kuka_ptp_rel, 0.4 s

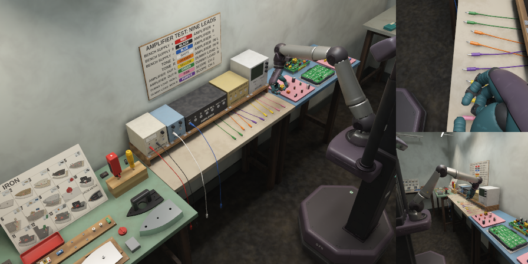R joints 5 40 3 65 22 93 -65, 528 50 936, -54 -16 -83, 25 91 -34, 9, tips 17 30 106, 18 64 108, 6 43 74, -10 40 66, -22 39 60. Torso joints 547. Base. Camera -476 1452 2113, 60 -46 -65, -65 -76 -6

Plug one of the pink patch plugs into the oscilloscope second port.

PTP_REL {A1 0.59, A2 0.50, A3 -2.01, A4 -0.88, A5 5.76, A6 1.69, A7 -15.33}
GRIP(8.9)
